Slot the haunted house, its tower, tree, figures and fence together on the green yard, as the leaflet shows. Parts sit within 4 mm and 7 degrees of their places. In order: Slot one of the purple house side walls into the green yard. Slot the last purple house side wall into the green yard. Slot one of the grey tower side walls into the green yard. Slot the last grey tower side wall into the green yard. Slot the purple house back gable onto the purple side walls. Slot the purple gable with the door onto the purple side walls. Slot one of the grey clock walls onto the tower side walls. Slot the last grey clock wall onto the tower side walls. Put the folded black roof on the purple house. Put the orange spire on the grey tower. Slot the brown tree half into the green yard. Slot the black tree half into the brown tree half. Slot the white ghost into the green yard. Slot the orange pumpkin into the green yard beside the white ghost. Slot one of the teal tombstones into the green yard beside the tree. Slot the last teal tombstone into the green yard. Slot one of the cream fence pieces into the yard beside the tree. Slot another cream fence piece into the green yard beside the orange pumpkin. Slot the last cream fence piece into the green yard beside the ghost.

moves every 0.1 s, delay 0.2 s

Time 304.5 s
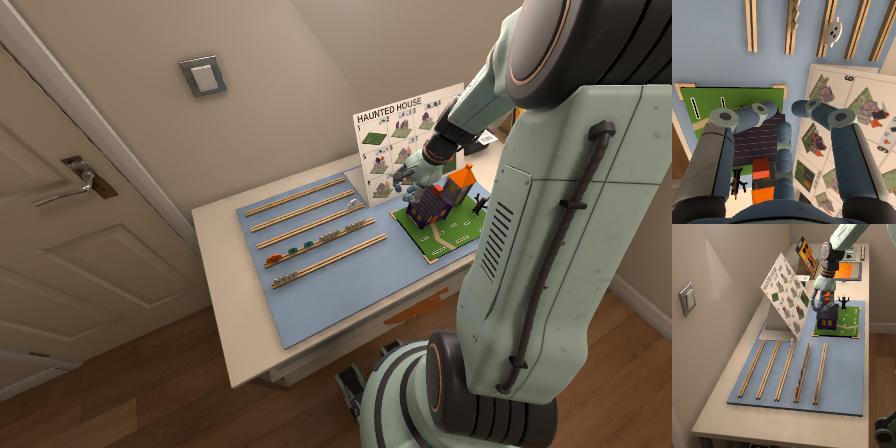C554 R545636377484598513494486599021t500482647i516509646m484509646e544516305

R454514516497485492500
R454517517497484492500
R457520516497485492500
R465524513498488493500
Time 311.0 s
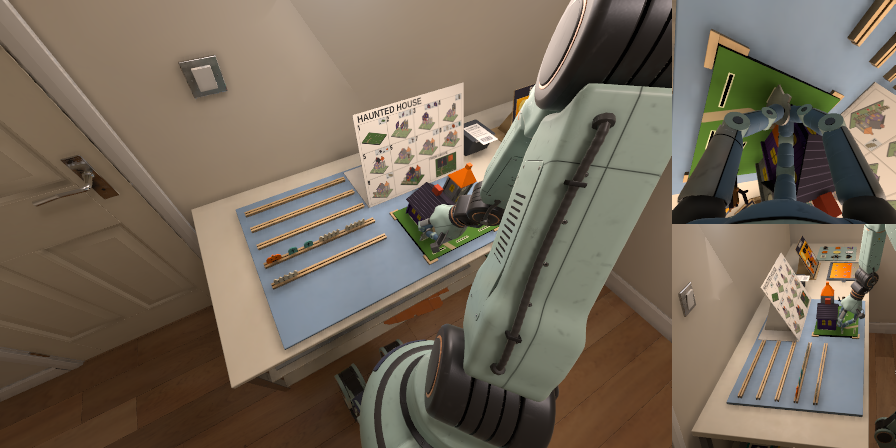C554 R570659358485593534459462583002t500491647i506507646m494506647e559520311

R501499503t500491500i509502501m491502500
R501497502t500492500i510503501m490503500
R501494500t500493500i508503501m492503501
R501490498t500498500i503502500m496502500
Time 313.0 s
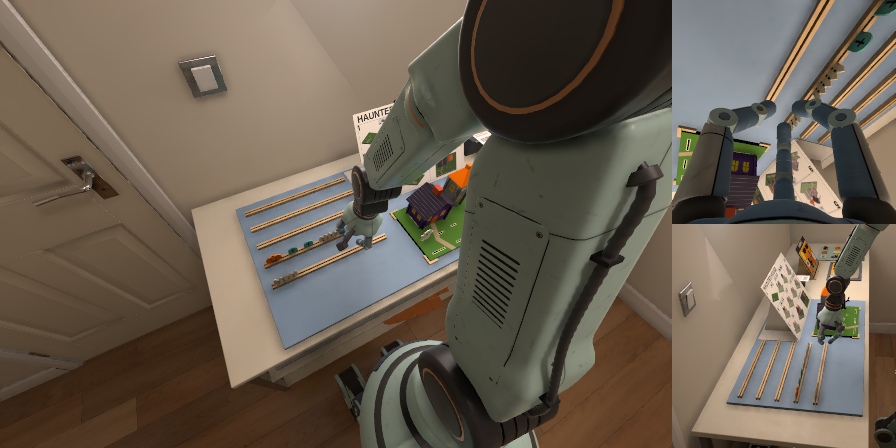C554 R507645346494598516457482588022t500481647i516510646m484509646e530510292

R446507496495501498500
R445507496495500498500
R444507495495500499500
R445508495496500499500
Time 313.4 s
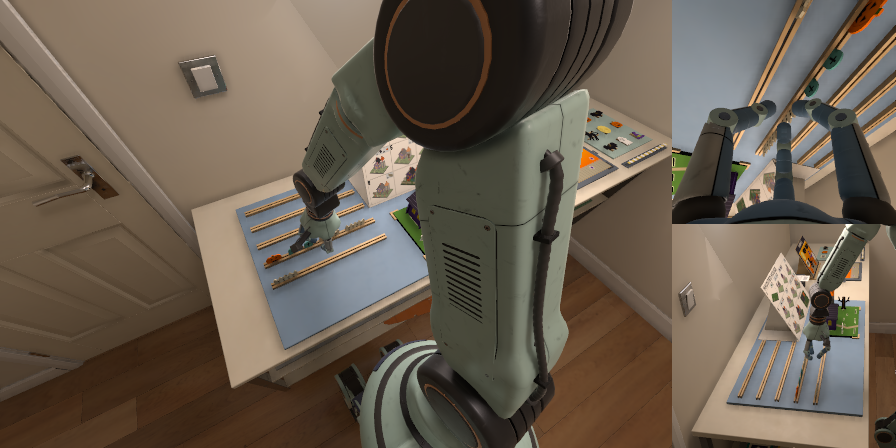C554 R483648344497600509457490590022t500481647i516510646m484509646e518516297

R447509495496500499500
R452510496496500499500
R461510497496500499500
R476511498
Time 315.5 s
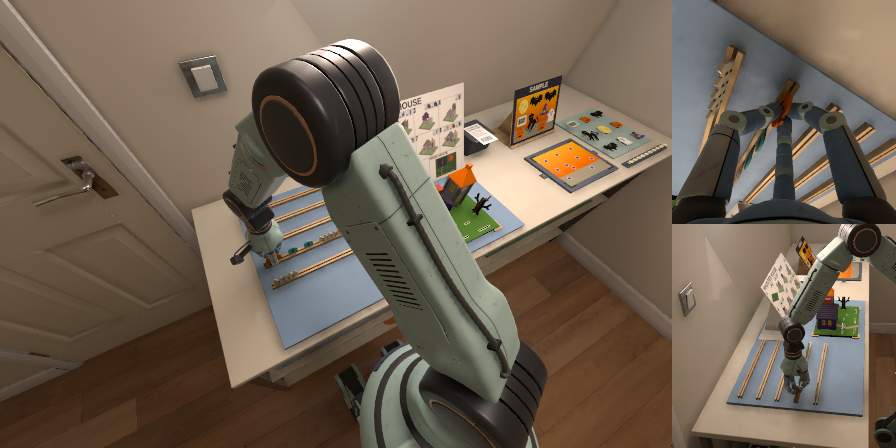C554 R453661341499600500457499590005t500488647i510506647m493505647e498531305

R531462504
R542469506i492493495m508493494
R549477507500500500500
R552484507501500500500i493493495
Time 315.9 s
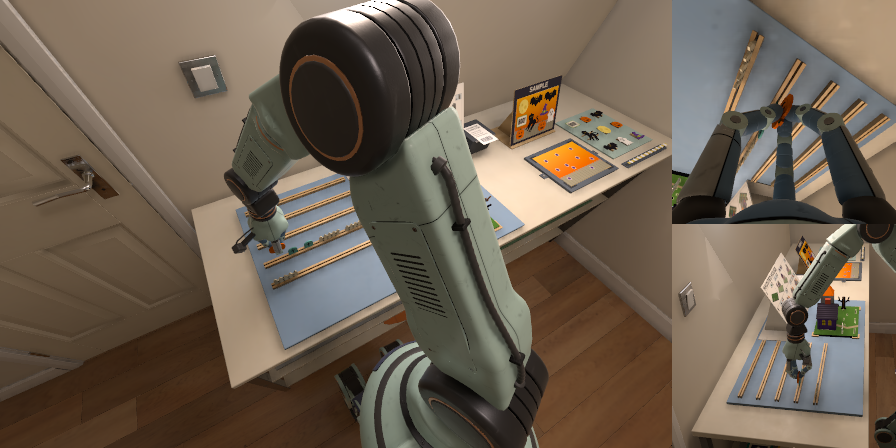C554 R463646342498600502457498590001t500490646i506505646m494504646e511519299

R553488507
R554491507501500500500
R554494508501500500500
R554496508
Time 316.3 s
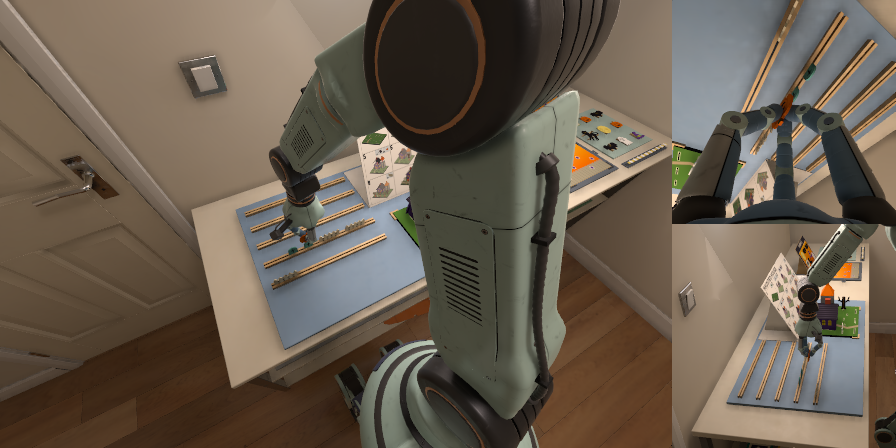C554 R486639345498600503456496590001t500490647i506504646m494504646e524512293

R554497508501500500500i493492495m507493495
R555498508
R555500508501500499500
R554501508502500499500
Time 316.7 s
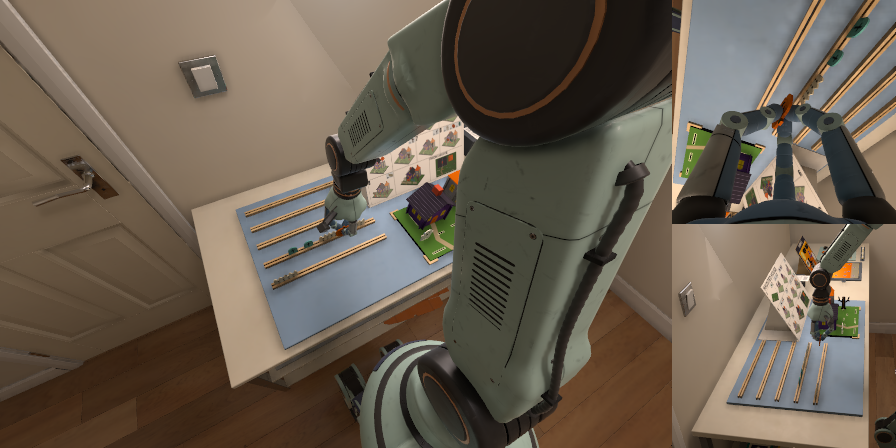C554 R510637348496600504456495590001t500490647i506504646m494504646e533509290

R555501508502500500500
R555501508m506492495
R554501509501501500500
R554502509
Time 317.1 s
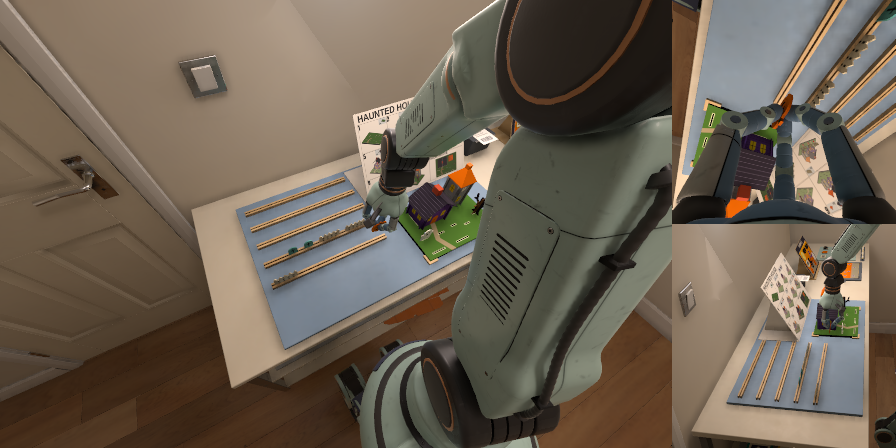C554 R534637351496600506456493590001t500490647i506504646m494504646e539509290

R555503509501500499500
R555504509502500499500i494492495m506493496
R554504510502500500500
R554507510
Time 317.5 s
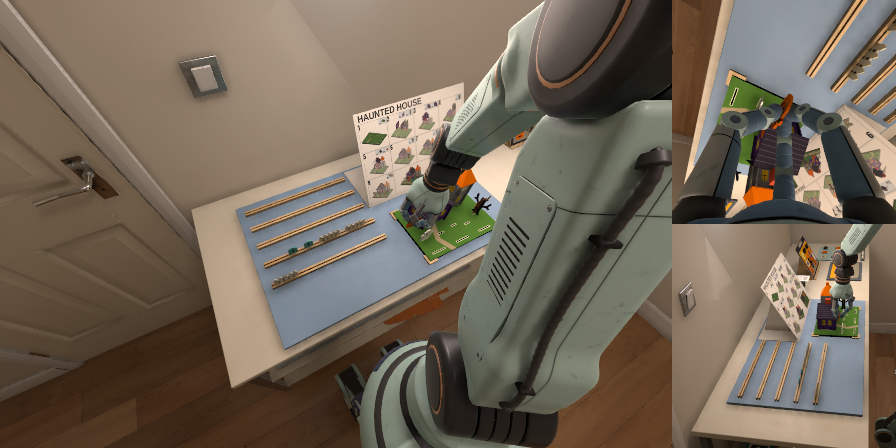C554 R558638354496600508457491590001t500490647i506504646m494504646e546510294

R548515510501500500500
R537524510
R520532510501500499500
R505535509i495492496m505492496
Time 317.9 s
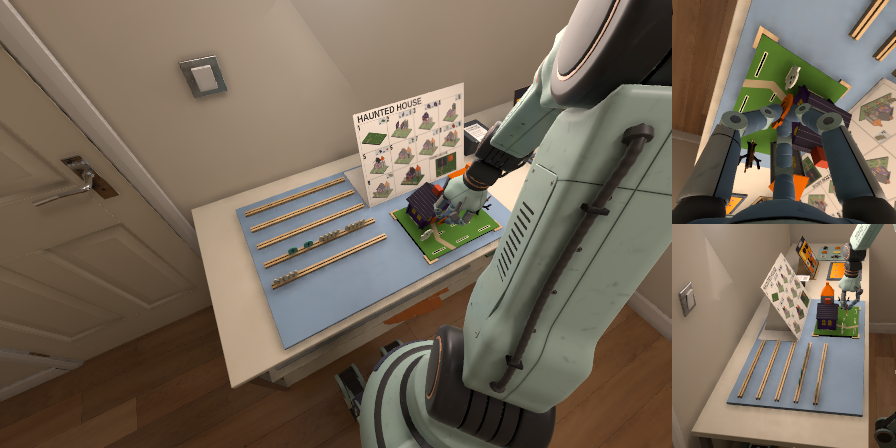C554 R580642358494599509457489590001t500490647i506504646m494504646e556516304

R499528505
R499517501
R500508500
hold
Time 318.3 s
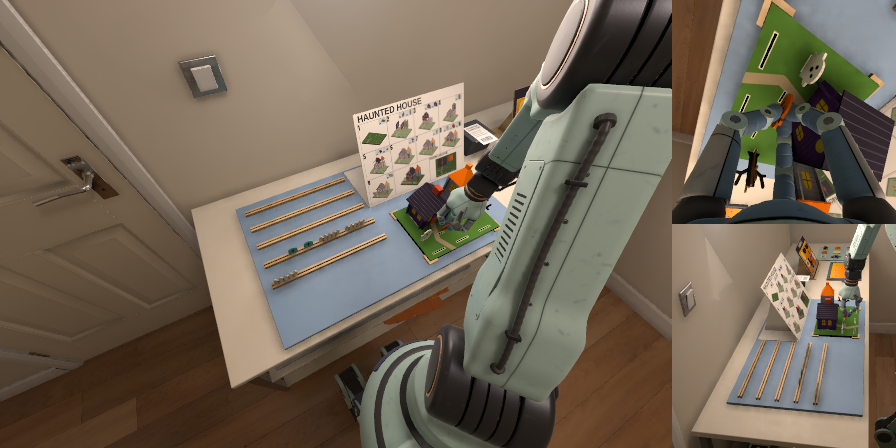C554 R583655361495599510457489589001t500490647i507504646m494504646e560522312

hold
hold
R501506502502499500500
R503512505503498501500t500511494i496492496
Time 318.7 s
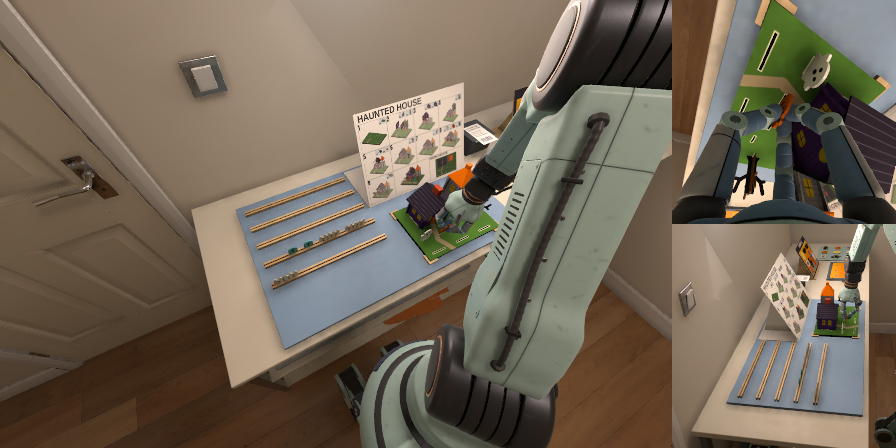C554 R583657361495599510457489589001t500490647i507504646m494504646e560522313

R502510504503499501500
R501506502
R500505500
R500506500
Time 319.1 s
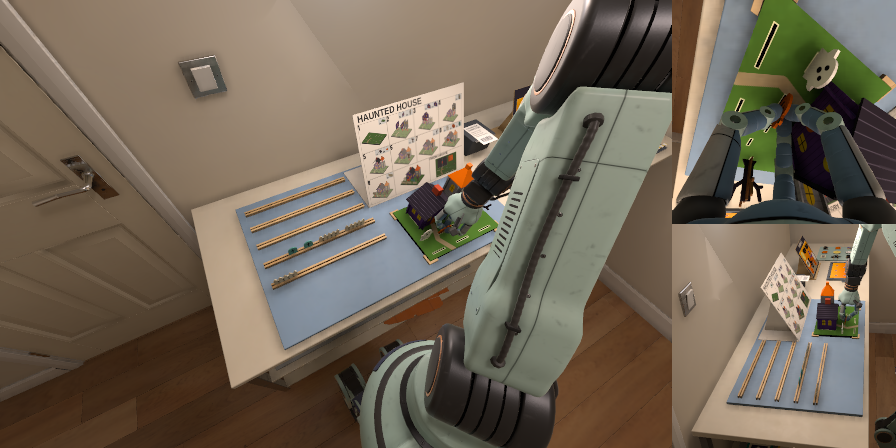C554 R584660362494599514455485588001t500490647i507504646m494504646e562524315

R499504501503500502500
R498501503506500504500
R498500503507500504500
R499501503507500503500
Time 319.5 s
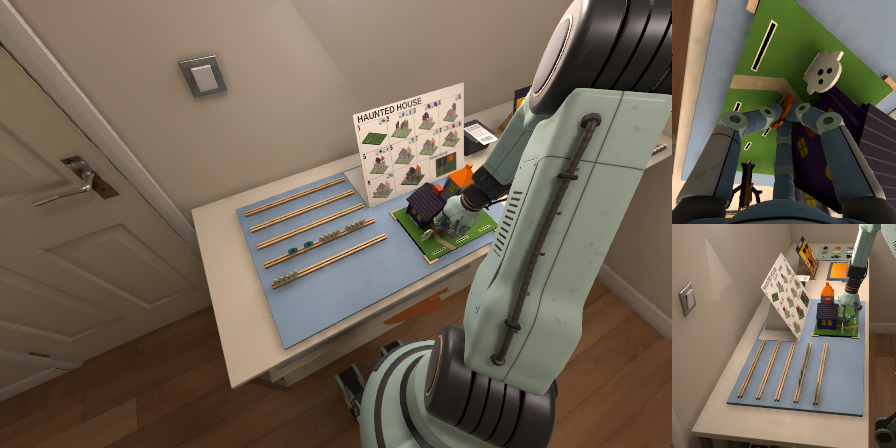C554 R584662363492598518456481588001t500490647i507504646m494504646e563525316

hold
R500501501t500509496i490494494m509495494
hold
hold
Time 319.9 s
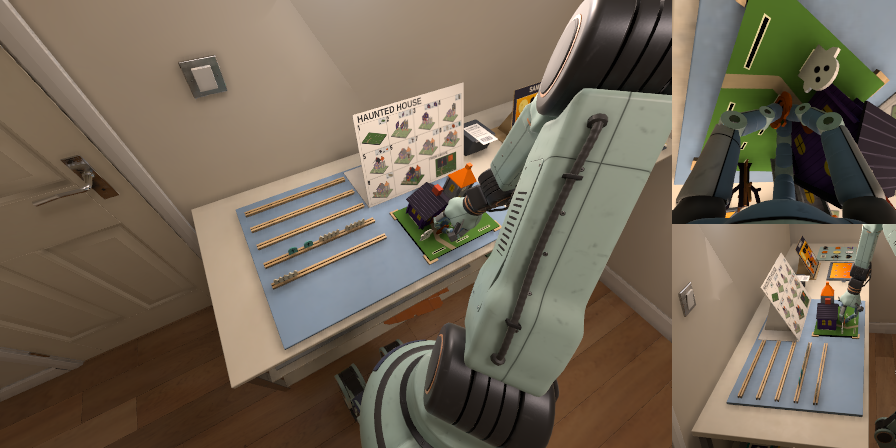C554 R583662364490597523456474586002t500489646i506504646m494504646e564525316

Ri491494494
R500499501t500505497i495496496m504496496
Rt500498499i503501499m496501499
Rt500493500i509504500m491504500
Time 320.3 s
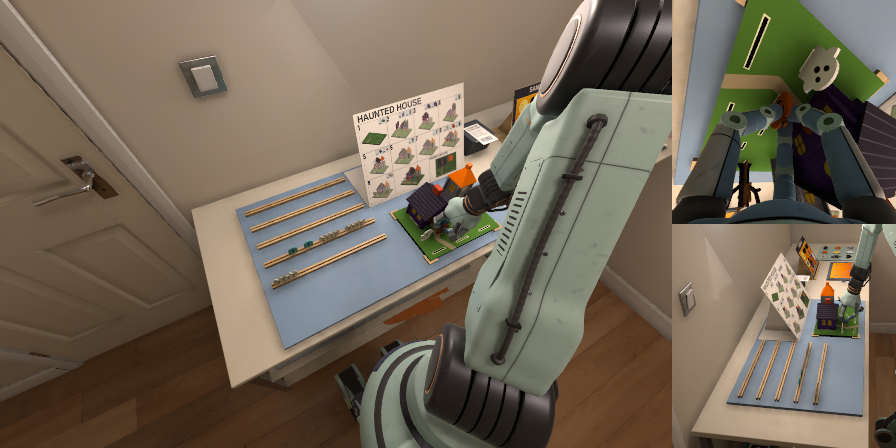C554 R583662364489597523456474586002t500490646i506505646m494505646e564525315

R500497500t500492500i510504501m491504501
R500493499
R501490498
R501487497t500500501i501501500
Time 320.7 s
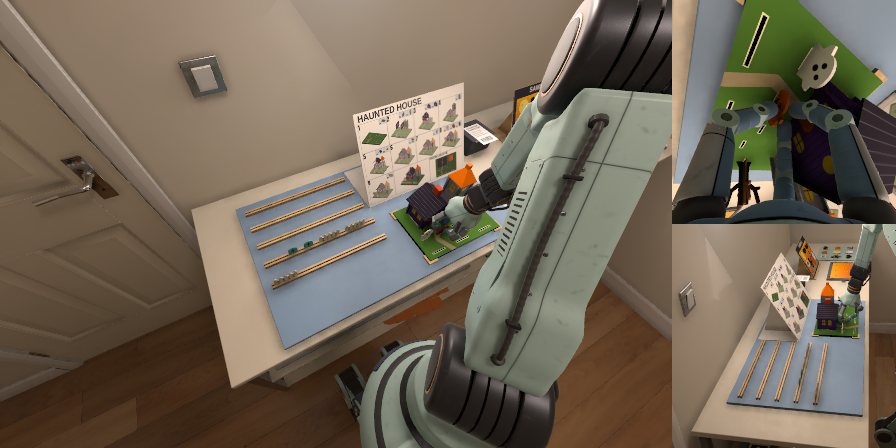C554 R583661364489597523456474586020t500482646i515509646m485509646e564524314

R501482495
R500475493t500501500
R495466490
R487460488499500499500
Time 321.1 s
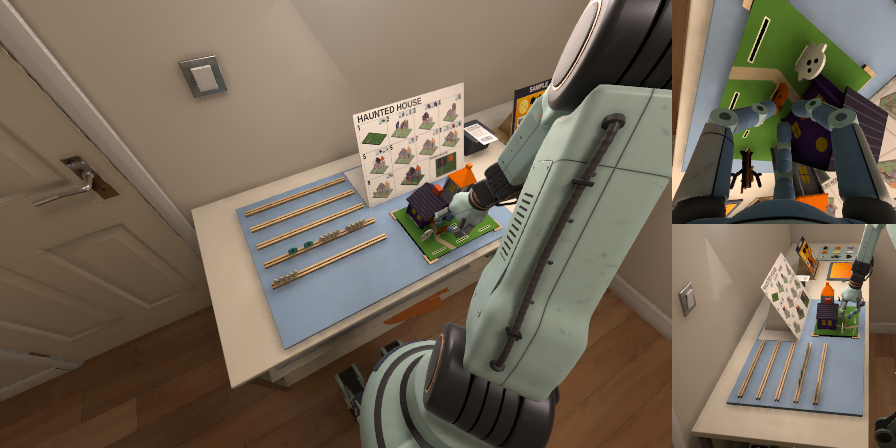C554 R584653362489597524456474586021t500481647i516510646m484509646e561519308

R475462487498500498500
R464470488498500497500
R456481490498500497500
R451489492497501497500
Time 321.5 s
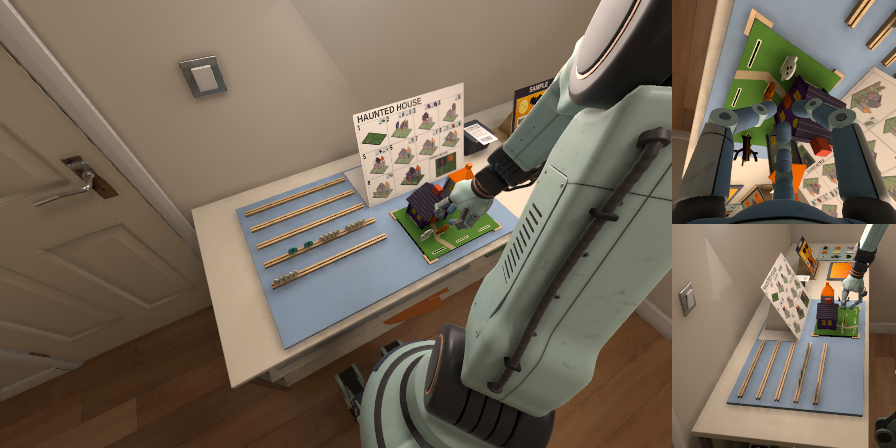C554 R574637357492597522456477587021t500482646i516510646m484509646e550510293

R450496494497501497500
R449501495497501497500
R448506496498501497500
R449509497498501497500
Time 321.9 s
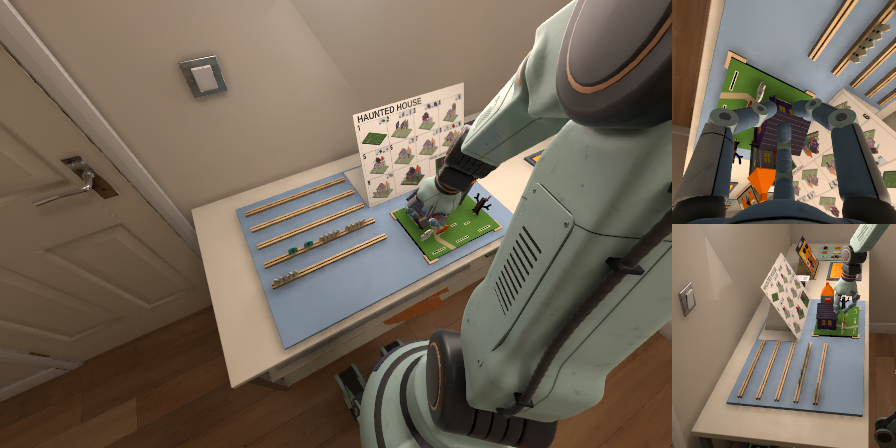C554 R552634354498598519456482588021t500482646i516510646m484509646e542507286

R449510498498501497500
R450511499498501497500
R450513498498500497500
R450513498498500498500
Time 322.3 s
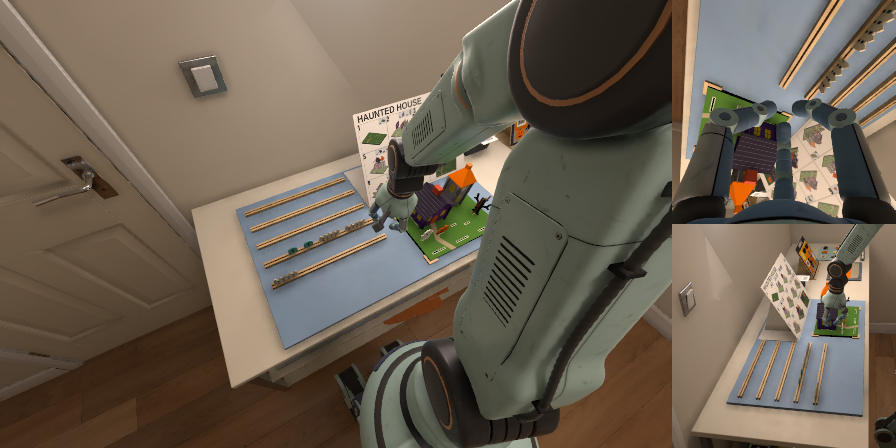C554 R529638353503599516456487589021t500482646i516510646m484509646e535509289

R449514498498501498500
R450514499498501497500
R450514499498501497500
R450514499498501498500
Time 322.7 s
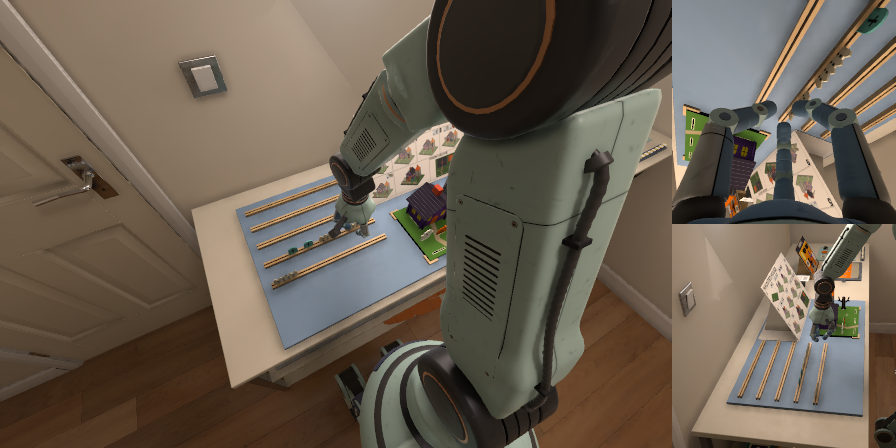C554 R507644353508599513455492589021t500482646i516510646m484509646e525513297

R451514499498501498500
R453515499498500498500
R458515499498500498500
R467514500499500498500
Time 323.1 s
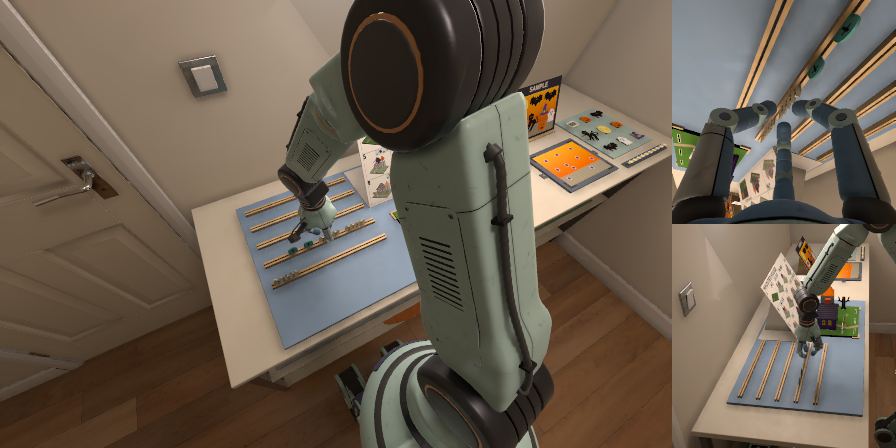C554 R485651352513599510456497590021t500482646i516510646m484509646e512521303

R482513500499500499500
R495511500
R501506500
R501502500
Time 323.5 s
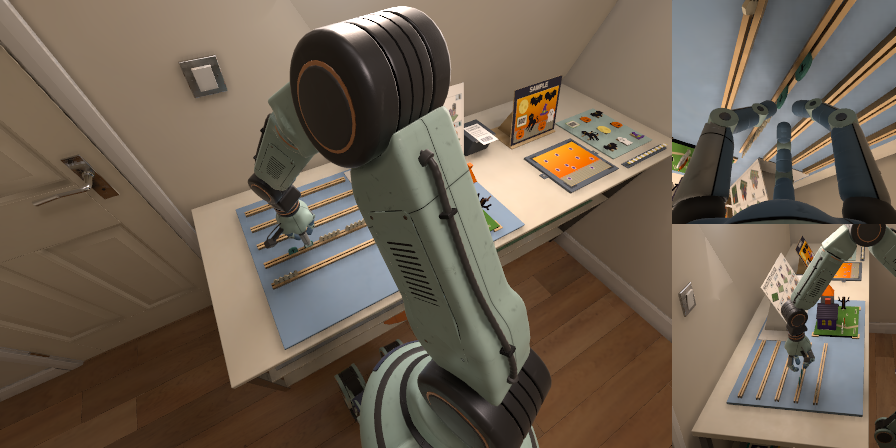C554 R476657352515598508456500590021t500482646i516510646m484509646e505527307

hold
hold
R502508501t500505500i496498500m504498500
R503516501
R502516501t500505500i496497500m504498500
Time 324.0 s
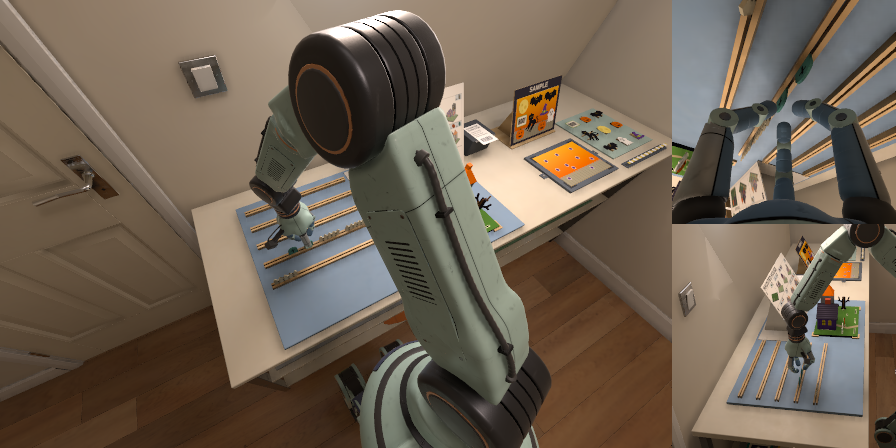C554 R477657352515599508456499590021t500482646i516510646m484509646e505528308

R502511501t500505500i496497500m504497500
R501506500t500505500i496497500m504497500
Rt500505500i496498500m504497500
R500500500t500499500i499500500m505497500
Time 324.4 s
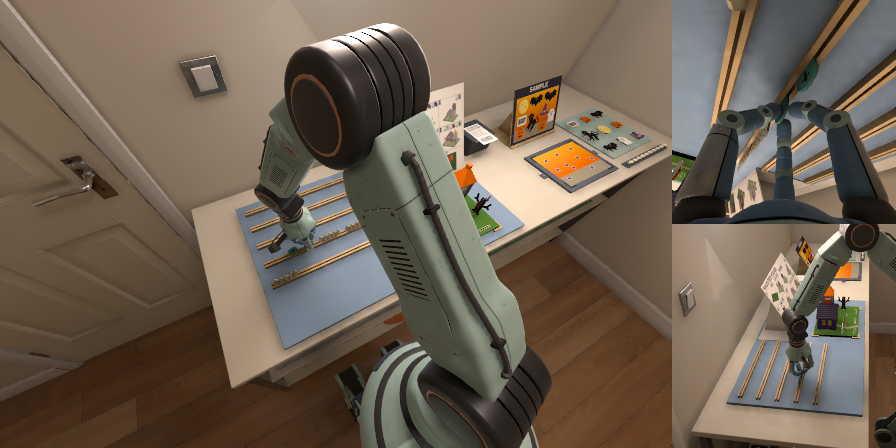C554 R478664353515599508456500590009t500489647i511506647m489506647e503531310

R500499500m506497499
R500494500t500503499i499498499m502498499
R501485500t500508497i494496497m504497497
R506472500t500511496i490494495m507495495
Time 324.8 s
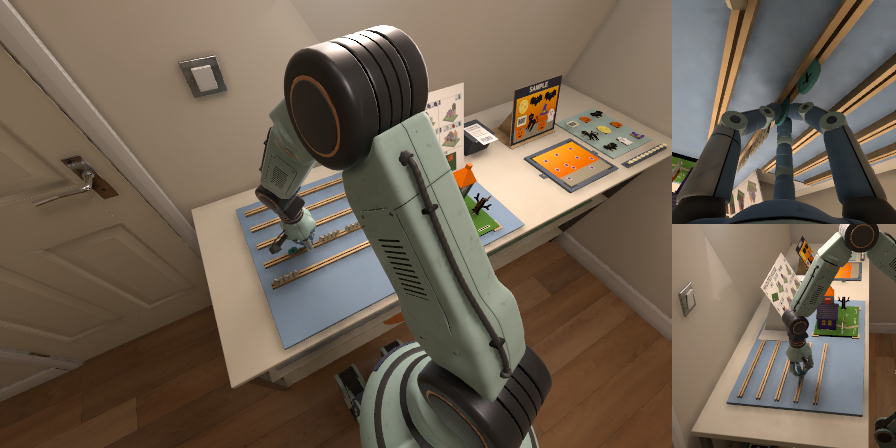C554 R478663352515599508456499590005t500488647i510506647m493505647e504530309

R513463500t500511494i489493493m509492493
R527464499501501501500i491493494
R540471498502501501500t500510495i492493495
R548481498
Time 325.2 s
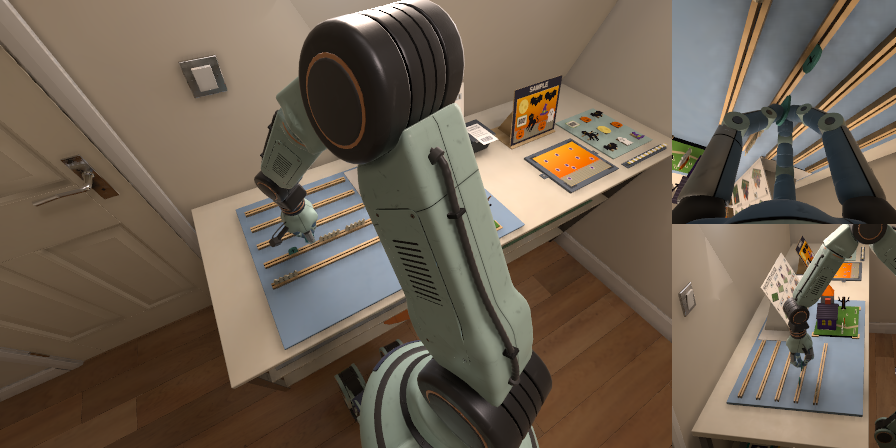C554 R482650353514599508456499590001t500491647i506505646m494505646e512521303

R551488498501500500500i493493495
R552494498502500500500
R553497498502500500500
R553499498502500500500
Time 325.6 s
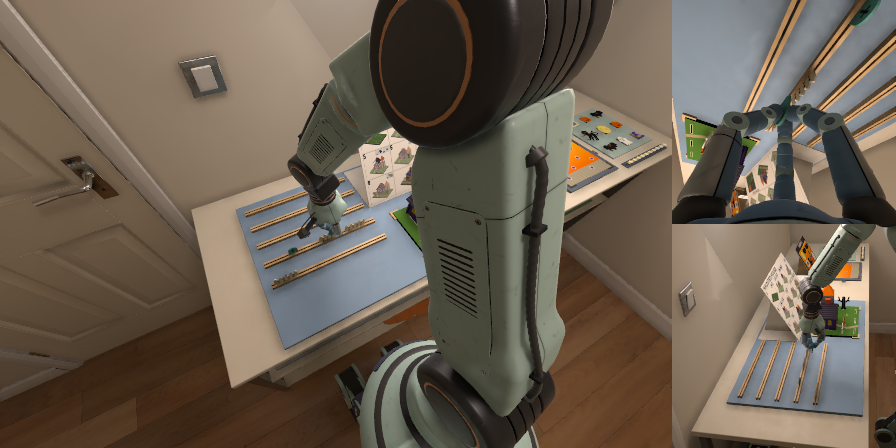C554 R503643352513599511457495590001t500491647i507505646m494505646e525513296

R552500499502500501500i493493495m507492494
R552500501502500500500
R552500502502500500500
R553500504502500500500
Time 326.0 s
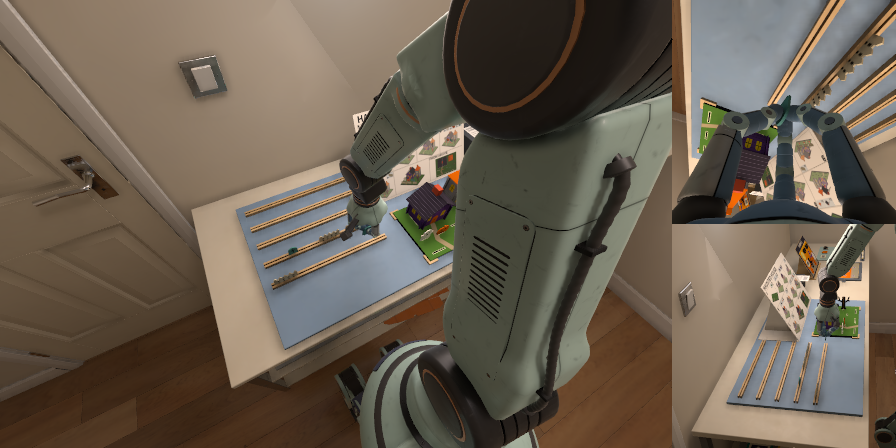C554 R526642351511598514457492590001t500491647i507505646m494505646e533510292

R553500506502500500500
R552501507502500500500
R552501509502500501500
R552500511502500501500i494492495m507491495
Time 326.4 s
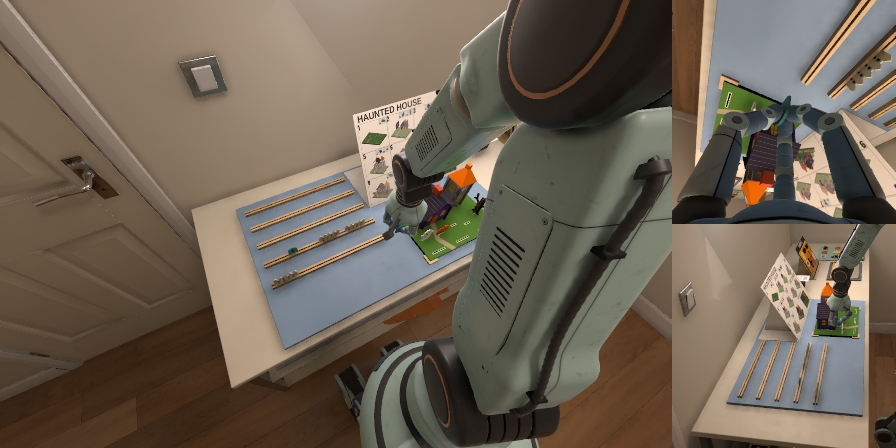C554 R549642352510598517457489589001t500491647i506505646m494505646e540509292

R551500512502500500500
R552501513503500500500
R551501514
R551503515502500500500
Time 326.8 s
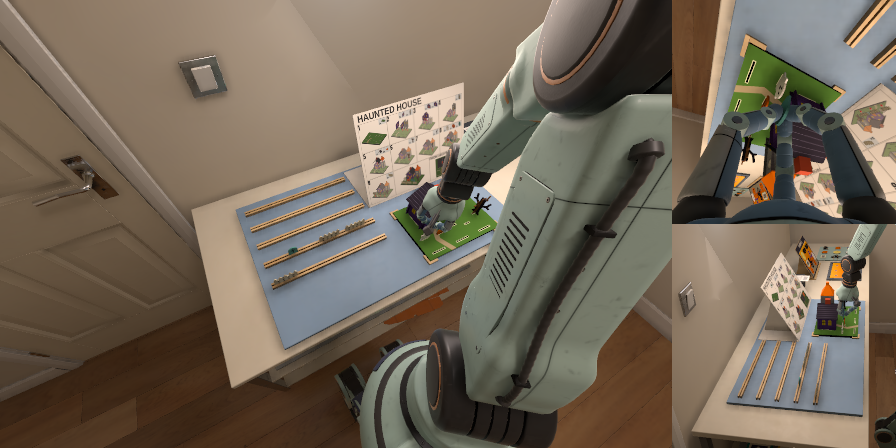C554 R572642357509598520457485589001t500491647i507505646m494504646e548511297

R550506516503500500500
R548511516503500501500
R544516517
R532523516t500511494m506491495
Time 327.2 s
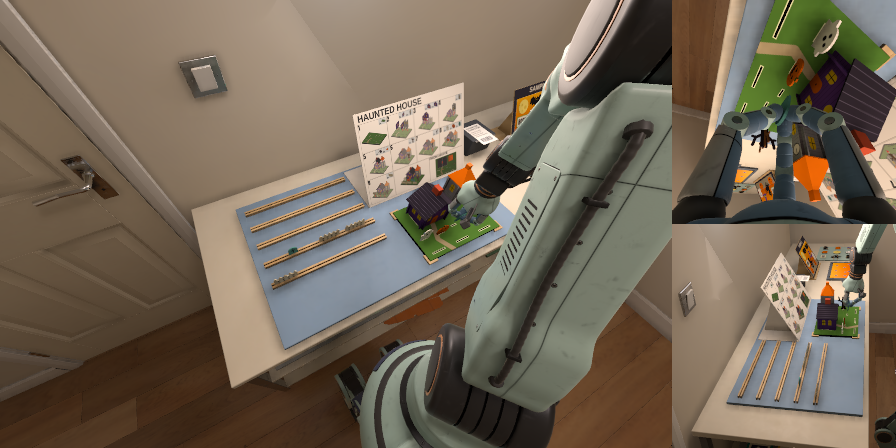C554 R595644363508597524457482589001t500490647i507505646m494504646e560517304

R517527513501500499500
R507522508
R501514504
R499507502501500500500i495492496m505491495
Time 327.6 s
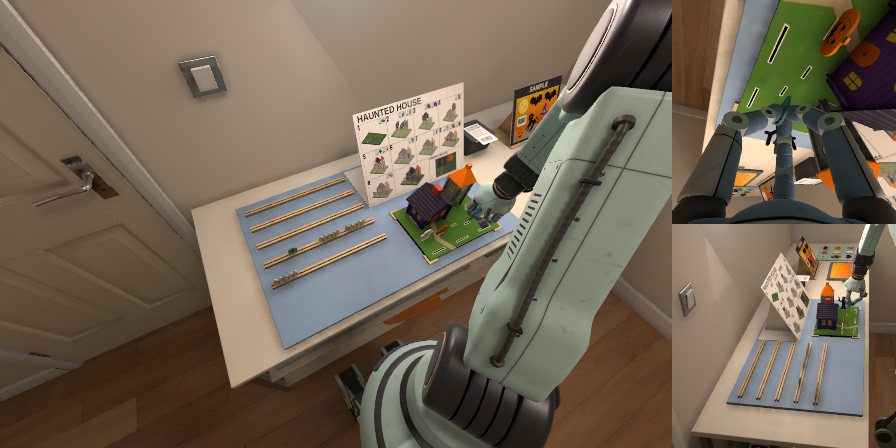C554 R607654369507597524457481588001t500490647i507505645m494504646e568525313

hold
hold
hold
R502506503500499501500
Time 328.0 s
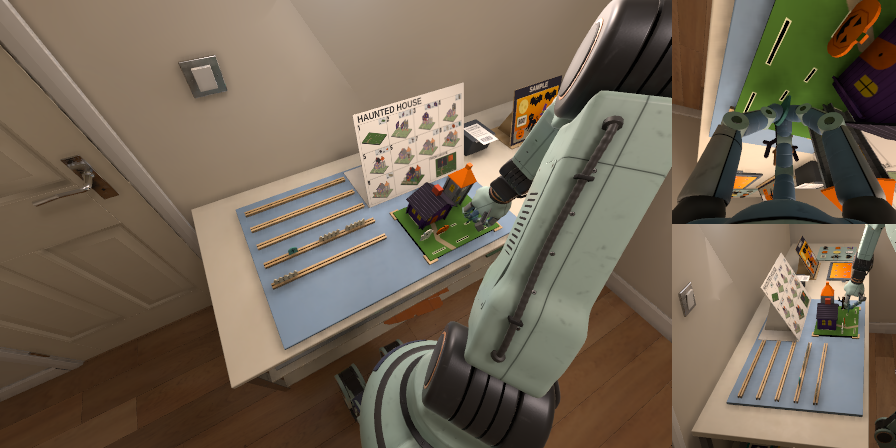C554 R607657369507596525457480588001t500490647i507504646m494504646e569526314

R505511505500498503500
R504510504500498502500
R502506502
R499505500
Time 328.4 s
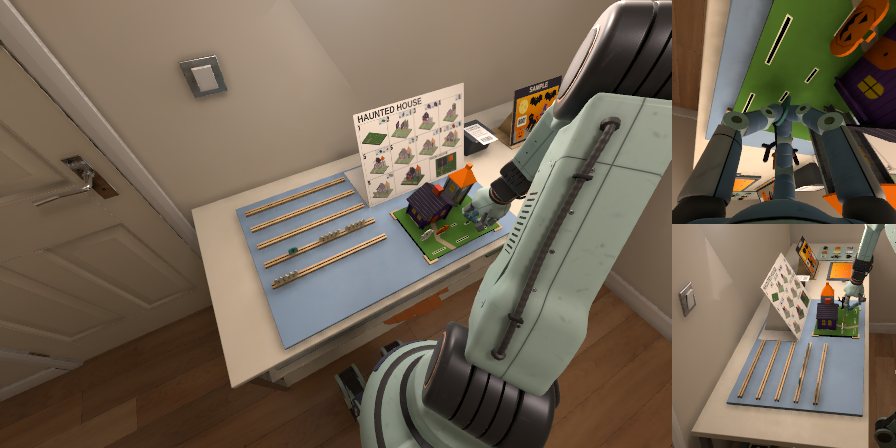C554 R608660371505597525456479587001t500490647i507504646m494504646e572529316

R499505499
R499503500503500502500
R499501502506500504500
R500500502508500504500
